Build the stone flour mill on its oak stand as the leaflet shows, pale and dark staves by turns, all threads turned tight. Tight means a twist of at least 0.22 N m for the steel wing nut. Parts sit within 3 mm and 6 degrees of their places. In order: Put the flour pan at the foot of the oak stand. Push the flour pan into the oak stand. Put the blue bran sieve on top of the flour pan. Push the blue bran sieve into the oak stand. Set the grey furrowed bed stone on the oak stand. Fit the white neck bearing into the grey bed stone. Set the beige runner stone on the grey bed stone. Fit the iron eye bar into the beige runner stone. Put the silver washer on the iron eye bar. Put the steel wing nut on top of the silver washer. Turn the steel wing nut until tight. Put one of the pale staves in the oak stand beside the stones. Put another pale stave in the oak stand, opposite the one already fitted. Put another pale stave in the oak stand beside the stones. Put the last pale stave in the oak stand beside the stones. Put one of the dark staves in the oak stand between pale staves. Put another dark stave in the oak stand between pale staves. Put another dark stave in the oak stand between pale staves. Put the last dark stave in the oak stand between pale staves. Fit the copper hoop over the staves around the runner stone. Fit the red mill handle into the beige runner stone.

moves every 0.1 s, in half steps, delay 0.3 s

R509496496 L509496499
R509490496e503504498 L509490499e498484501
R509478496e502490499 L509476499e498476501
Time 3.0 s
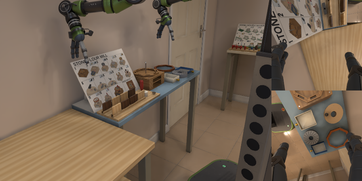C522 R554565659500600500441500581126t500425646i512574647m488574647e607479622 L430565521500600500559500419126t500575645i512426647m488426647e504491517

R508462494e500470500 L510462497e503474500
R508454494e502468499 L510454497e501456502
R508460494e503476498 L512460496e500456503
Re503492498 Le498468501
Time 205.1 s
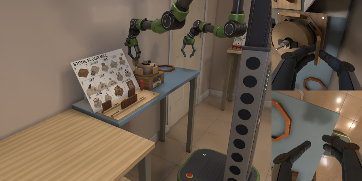C522 R603606686500600500597500474025t500478646i512520647m488521647e654547601 L498599636517598486422522559004t500511645i512491646m488490646e552527564

hold
hold
hold
hold
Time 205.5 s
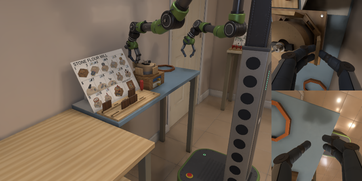C522 R603606686500600500597500474025t500478646i512520647m488521647e654547601 L497602636517598487422521560004t500511645i512491646m488490646e552527564

hold
L499498496
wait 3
L505500494501498502500
L510504490504496502500
L512508489
L507508493502498503500
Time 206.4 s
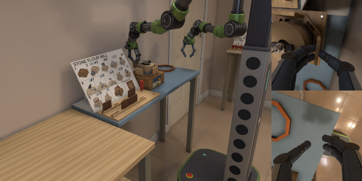C522 R603606686500600500597500474025t500478646i512520647m488521647e654547601 L497602636517598487422521559004t500511645i512491646m488490646e552527564

L504510495
L502508499
hold
hold
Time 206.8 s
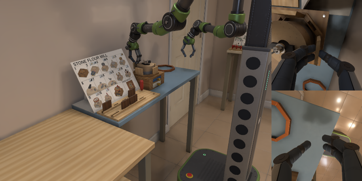C522 R603606686500600500597500474025t500478646i512520647m488521647e654547601 L499603635516598489421519558004t500511645i512491646m488490646e553529562

hold
hold
L500498497t500496499i500504499m500503499
L499498498t500499500i500501500m500501500
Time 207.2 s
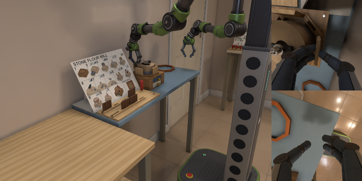C522 R603606686500600500597500474025t500478646i512520647m488521647e654547601 L499604635515598489421519558004t500511645i512491647m488490646e553529562

L497498500t500501500i500499500m500499500
Lt500503500i500497500m500497500
L499494498
L502490496
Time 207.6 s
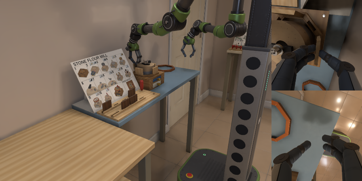C522 R603606686500600500597500474025t500478646i512520647m488521647e654547601 L498604635515598489421519558006t500513645i512490647m488489647e553528562

L507484493i500498500m500498500
L510476490
L512456482501492502500
L511438470501478504500t500503500i500496500m500496500
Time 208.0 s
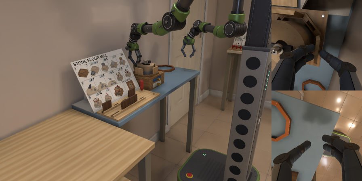C522 R603606686500600500597500474025t500478646i512520647m488521647e654547601 L498603635515598489421519558011t500515645i512487647m488487647e553529562

L512438437498444511500
L513448405496408518500t500503500
L515462376496380522500
L516472361500364524500
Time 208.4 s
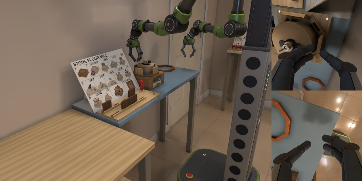C522 R603606686500600500597500474025t500478646i512520647m488521647e654546601 L500595631514599491415517549016t500517645i512484647m488484647e557533557

L516482356503356522500
L514496355507352520500
L513520353509352516500
L513544353510354515500
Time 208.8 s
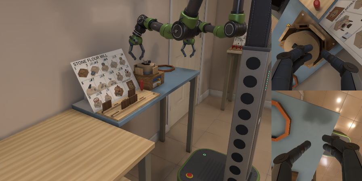C522 R603606686500600500597500474025t500478646i512520647m488521647e654547601 L502590611506600498402506482019t500518645i512483647m488483647e566540544

L512566359513360511500
L512578369516370508500
L511572391515394504500
L510558417511420502500
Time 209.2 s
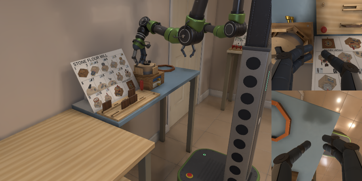C522 R603606686500600500597500474025t500478646i512520647m488521647e654547601 L504595588496600506446503416019t500518645i512483647m488483647e572544533

L507534451506452501500
L504518475503476500500
hold
hold
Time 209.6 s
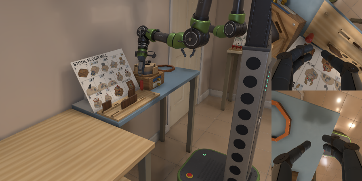C522 R603606686500600501597500474025t500478646i512520647m488521647e654547601 L506605573489599510494510401019t500518645i512483647m488483647e576546526

L502498499
L502498499
hold
B501501500
B506507500
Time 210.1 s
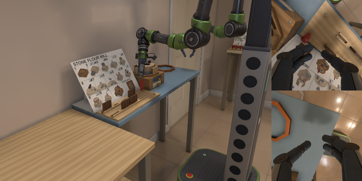C522 R603606686500600500597500474025t500478646i512520647m488521647e654547601 L506606572489599510498510401019t500518645i512483647m488483647e576546526

B516517500
B523526499
B523526499
B515517500
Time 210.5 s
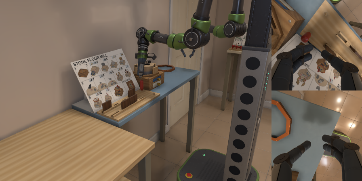C522 R600606685499600500597501474025t500478646i512520647m488521647e650547601 L504605572488599510498510401019t500518645i512483647m488483647e572546525

hold
hold
hold
hold
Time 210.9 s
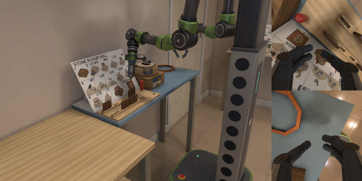C522 R586606683501600501597499474025t500478646i512520647m488521647e640547599 L489607569490599510498510401019t500518645i512483647m488483647e562546523

hold
hold
hold
hold
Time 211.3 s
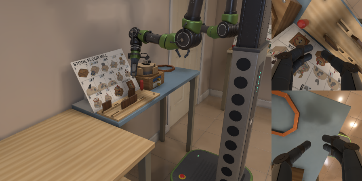C522 R592606684499600500596501474025t500478646i512520647m488521647e641546599 L495605570488599510498510401019t500518645i512483647m488483647e563546523

hold
hold
hold
hold
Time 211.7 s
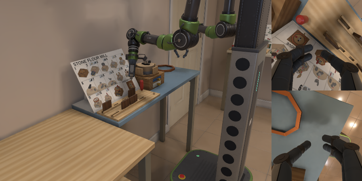C522 R589606683500600501597500474025t500478646i512520647m488521647e641547599 L492606570489599510498510401019t500518645i512483647m488483647e563546523

L497500495500498500500
L479502471500488497500
L463504441500474497500
L440506405501458494500
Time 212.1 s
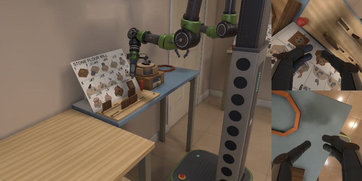C522 R590606683500600500596500474025t500478646i512520647m488521647e641547599 L493606570489599510498510401019t500518645i512483647m488483647e563546523

L424508380500446493500
L413510363501438494500
L410510356501436494500
L408512354500436497500
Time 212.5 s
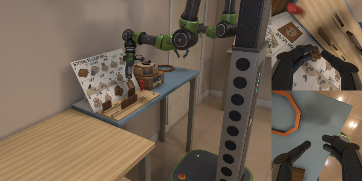C522 R590606683500600500597500474025t500478646i512520647m488521647e641547599 L485607558490599509517510402019t500518645i512483647m488483647e559545523

L408512354499436496500
L408512357498434497500
L413514363497436492500
L431526392495446486500
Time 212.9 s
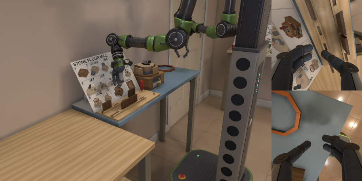C522 R589606683500600500597500474025t500478646i512520647m488521647e641547599 L469609534490599506551510415019t500518645i512483647m488483647e548543521

L453536428494460482500
L476532463496476483500
hold
hold
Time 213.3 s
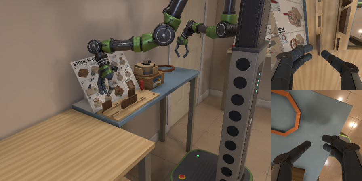C522 R589606683500600501597500474025t500478646i512520647m488521647e641547599 L457613515496600502576504435019t500518645i512483647m488483647e530536518

L504498499
hold
hold
hold
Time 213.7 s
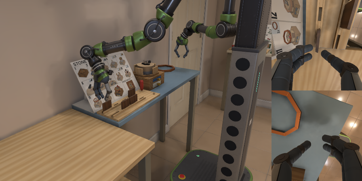C522 R589606683500600501597500474025t500478646i512520647m488521647e641547599 L456616513500600501579500439019t500518645i512483647m488483647e524533518

hold
L501500502
hold
L504498502
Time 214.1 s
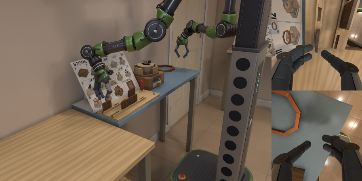C522 R589606683500600501597500474025t500478646i512520647m488521647e641547599 L456616513500600501579500439019t500518645i512483647m488483647e524533518

hold
hold
hold
hold
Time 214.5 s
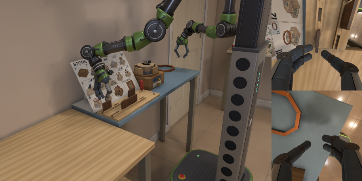C522 R589606683500600501597500474025t500478646i512520647m488521647e641547599 L456616514500600501579500439019t500518645i512483647m488483647e524533518

L503516500498498501500
L503534500
L503546500
L503544500t500496500i500505500m500504500
L503528500i500506500m500505500
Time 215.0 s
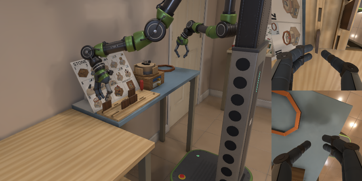C522 R589606683500600501597500474025t500478646i512520647m488521647e641547599 L456618514500600500580500439019t500518645i512483647m488483647e523533518

L503514500t500495500i500506500m500505500
Lt500495500i500506499m500505500
Lt500495500i500506499m500505500
Lt500495500i500506500m500505500
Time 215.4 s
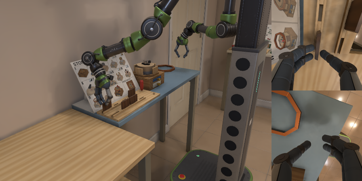C522 R589606683500600501597500474025t500478646i512520647m488521647e641547599 L456624514500600500580500440010t500515645i512488647m488487647e520531518

Lt500499499i500501499m500501499
Lt500495498i500504498m500504498
Lt500492496i500506497m500506497
Lt500490496i500508497m500507497
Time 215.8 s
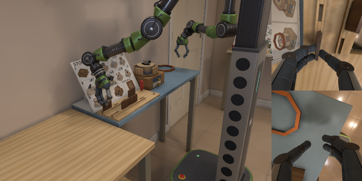C522 R589606683500600501597500474025t500478646i512520647m488521647e641546599 L456624514500600500580500440005t500512646i512491648m488489647e520531518

L502494499
L502470499501502504500i500509496m500507497
L503442498501504509500
L506410501502510520500
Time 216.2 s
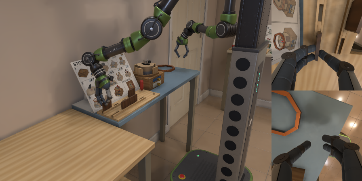C522 R589606683500600501597500474025t500478646i512520647m488521647e641547599 L456624514500600500580500440004t500511645i512491647m488490646e520531518

L513392508503518528500
L532392538500542527500
L555406574497568520500
L574422604491586509500
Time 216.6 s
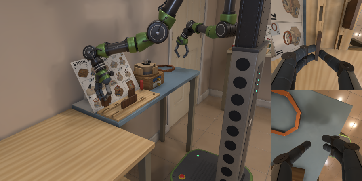C522 R589606683500600501597500474025t500478646i512520647m488521647e641547599 L456613514491600501577507436003t500511645i512491647m488490646e532538518

L581432621488596501500
L583440630488596494500
L581448634487596489500
L574460639490592483500
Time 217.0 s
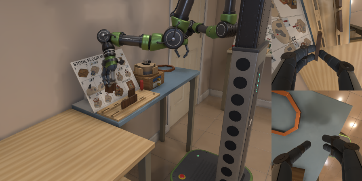C522 R590606683500600501596500474025t500478646i512520647m488521647e641547599 L465598528484599503544510411003t500511645i512491647m488490646e550544520

L569472642489590478500
L561482648493588476500
L556490651495586476500
L555496653499588478500
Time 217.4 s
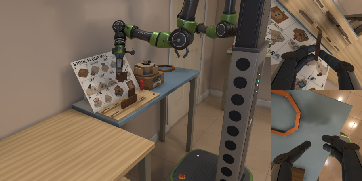C522 R590606683500600501597500474025t500478646i512520647m488521647e641547599 L478591551494600503493502400003t500511645i512491647m488490646e557545523

L553498654503590480500
L553500654507592483500
L552498652511594485500
L552498652514592485500
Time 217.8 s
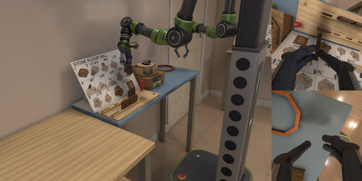C522 R589606683500600501597500474025t500478646i512520647m488521647e641547599 L487590576507600500446504416003t500511645i512491647m488490646e554543531

L549498652515592487500
L529500651515582487500
L504500644515570490500
L481512612511546492500
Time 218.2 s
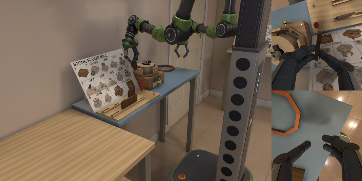C522 R590606683500600501597500474025t500478646i512520647m488521647e641547599 L495590601516599499412514455003t500511645i512491647m488490646e553541540

L471526572
L476526535
L485516510
hold
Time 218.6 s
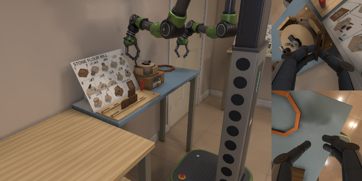C522 R590606683500600500597500474025t500478646i512520647m488521647e641547599 L495592621521598498403520486003t500511645i512491647m488490646e548535552

hold
hold
hold
hold
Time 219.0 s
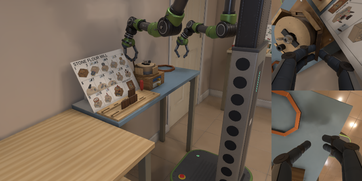C522 R590606683500600500597500474025t500478646i512520647m488521647e641547599 L493594623521598499403521487003t500511645i512491647m488490646e546534554

hold
L498498497
L499498496
hold
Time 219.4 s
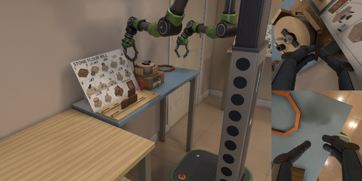C522 R590606683500600500597500474025t500478646i512520647m488521647e641547599 L493594623521598499403521486003t500511645i512491647m488490646e546534554

hold
L503514498504498502500
L505528497505496504500
L508542497505496504500
L508542497
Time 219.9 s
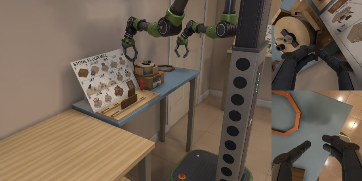C522 R590606683500600500597500474025t500478646i512520647m488521647e641546599 L493594623521598499403521486003t500511645i512491647m488490646e546534553

L506536498
L506526498
L503518498
L502514499
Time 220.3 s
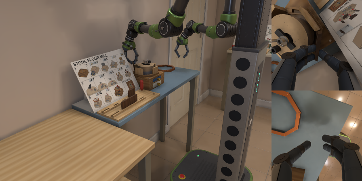C522 R590606683500600500597500474025t500478646i512520647m488521647e641547599 L493601623519598502403519485003t500511645i512491647m488490646e547535552

hold
hold
hold
L500500497
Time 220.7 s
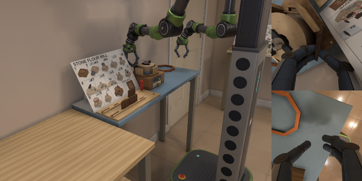C522 R590606683500600500597500474025t500478646i512520647m488521647e641547599 L494604623519598502403519485003t500511645i512491647m488490646e547535552

hold
hold
Lt500495498i500504498m500503499
L498498497t500499500i500501500m500501500
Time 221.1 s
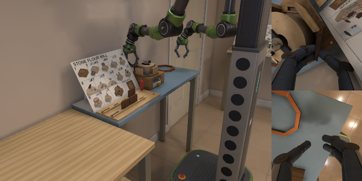C522 R590606683500600500597500474025t500478646i512520647m488521647e641547599 L494605623519598502403519485003t500511645i512491647m488490646e547535552

Lt500502500i500499500m500499500
L498496497t500503500i500497500m500497500
L500494500
L503490500t500502500
L508484504t500501500i500498500
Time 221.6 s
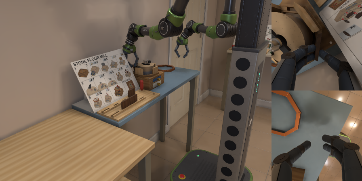C522 R590606683500600500597500474025t500478646i512520647m488521647e641547599 L493605623519598502403519485008t500513645i512489647m488488647e547535552

L511476505
L511460505
L508438504500500503500t500503500i500496500m500496500
L507412503498500514500t500504500
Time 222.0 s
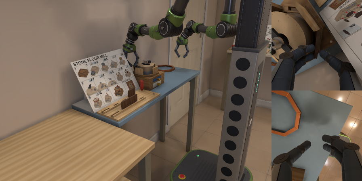C522 R590606683500600500597500474025t500478646i512520647m488521647e641547599 L494602624519598502403519485011t500515645i512487647m488487647e547535553

L506394501497500527500t500503500
L507398500496500530500
L506416498497500527500
L503448498497500517500
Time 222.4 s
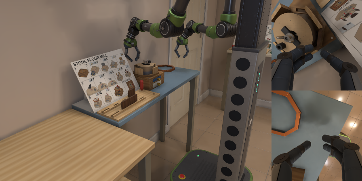C522 R589606683500600500597500474025t500478646i512520647m488521647e641547599 L495590625513599502402513485018t500518645i512483647m488483647e550536552

hold
hold
hold
L500498497
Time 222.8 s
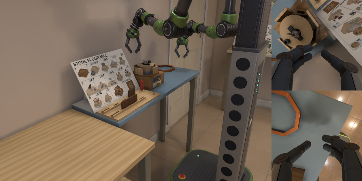C522 R590606683500600500597500474025t500478646i512520647m488521647e641547599 L495580625501600500401501485019t500518645i512483647m488483647e552537552

hold
hold
hold
hold
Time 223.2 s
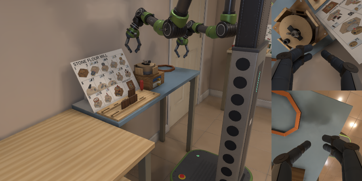C522 R589606683500600500597500474025t500478646i512520647m488521647e641547599 L495580625501600500401501485019t500518645i512483647m488483647e552537552

B500493500
B500480500
B500466500
B500455501
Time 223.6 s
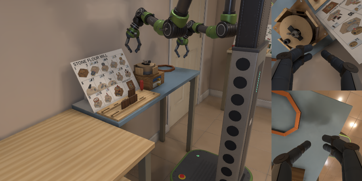C522 R590606684500600501596500474025t500478646i512520647m488521647e641547599 L495580625501600500401501485019t500518645i512483647m488483647e553537552

B500447501
B500444500
B500446500
B500453500
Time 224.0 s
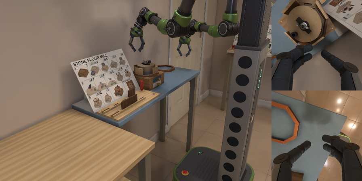C522 R600606697500600501597500474025t500478646i512520647m488521647e651547613 L505580638501600500401501485019t500518645i512483647m488483647e563536566

B500463501
B500476500
B500490500
hold
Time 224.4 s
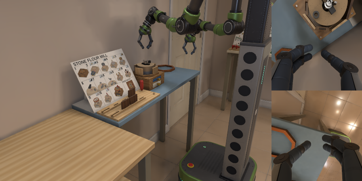C522 R613606714500600500597500474025t500478646i512520647m488521647e664546629 L519579655500600499401500485019t500518645i512483647m488483647e575537581

hold
B500499500
hold
hold
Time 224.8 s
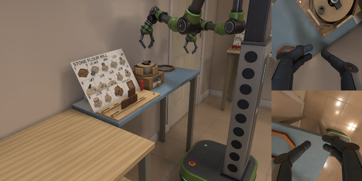C522 R613606715500600501597500474025t500478646i512520647m488521647e665546630 L519580656501600500401501485019t500518645i512483647m488483647e577537583

hold
hold
hold
L490506465500486500500
